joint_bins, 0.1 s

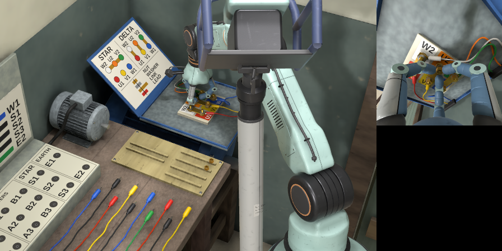R joints -6 39 71 -1 59 50, 588 60 29, 1 0 -100, 72 -69 0, 15, tips 0 -16 132, 13 8 132, -13 8 132. Torso joints 166. Base. Camera -847 685 1344, 68 -28 -67, -37 -93 2

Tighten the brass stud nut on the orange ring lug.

128 128 128 129 128 87 28 128 128 128 128 128 128 128 128 128 128 128 128 128
